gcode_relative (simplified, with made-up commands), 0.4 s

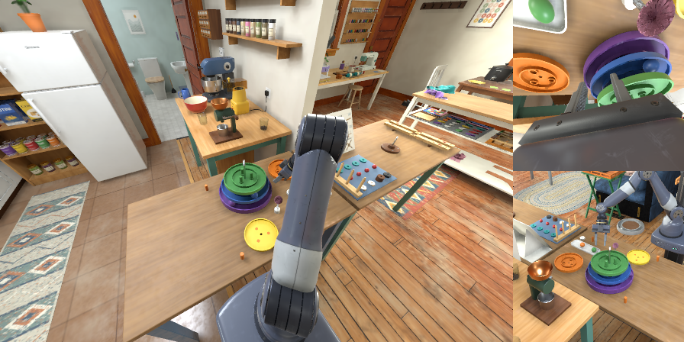R 502 -295 138, 44 24 -87, -47 88 0, 45. Base. Head -30 42. Camera 14 111 749, 65 -37 -67, -49 -87 0

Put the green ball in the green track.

G91 G1 X-45.9 Y-74.4 Z-45.9 A0.3 B-0.2 C7.6 S45.4
